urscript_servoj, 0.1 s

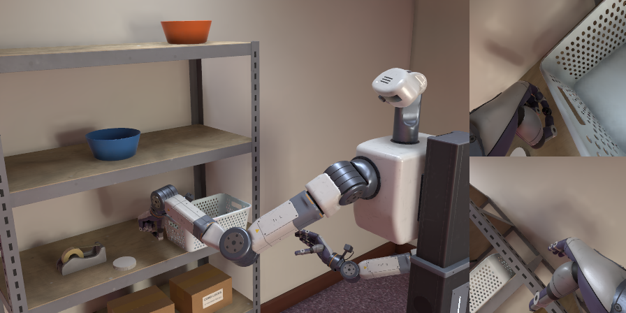R joints -7 6 -45 83 -138 -44 -146, 448 58 755, 61 78 11, 72 -61 34, 96, tips 15 -12 123, 21 106 124, 4 106 125, -13 107 122, -28 104 102. L joints 33 47 -2 69 49 -67 -14, 628 561 838, 6 4 -100, -100 -3 -6, 5, tips 18 -32 106, 18 -60 108, 6 -44 68, -10 -41 60, -22 -40 54. Torso joints 631. Base. Camera -802 1135 1562, 81 -52 -27, -54 -84 -2
servoj([-0.1145, 0.1047, -0.7802, 1.4463, -2.4033, -0.7683, -2.5401]) # right
rq_move(0) # right
set_thumb([0.015, -0.012, 0.123]) # right
set_index([0.021, 0.106, 0.124]) # right
set_middle([0.004, 0.106, 0.125]) # right
set_ring([-0.013, 0.107, 0.122]) # right
set_little([-0.028, 0.104, 0.102]) # right
servoj([0.5832, 0.8273, -0.0413, 1.2016, 0.8491, -1.1647, -0.2394]) # left
rq_move(241) # left
set_thumb([0.018, -0.032, 0.106]) # left
set_index([0.018, -0.060, 0.108]) # left
set_middle([0.006, -0.044, 0.068]) # left
set_ring([-0.010, -0.041, 0.060]) # left
set_little([-0.022, -0.040, 0.054]) # left
set_torso([0.631])
set_base([0.000, 0.000, 0.0000])

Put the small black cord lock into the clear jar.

servoj([0.4774, 0.8966, 0.0285, 1.3786, 0.9327, -1.1645, -0.3160]) # left
rq_move(250) # left
set_thumb([0.018, -0.034, 0.106]) # left
set_index([0.019, -0.056, 0.107]) # left
set_little([-0.021, -0.040, 0.054]) # left
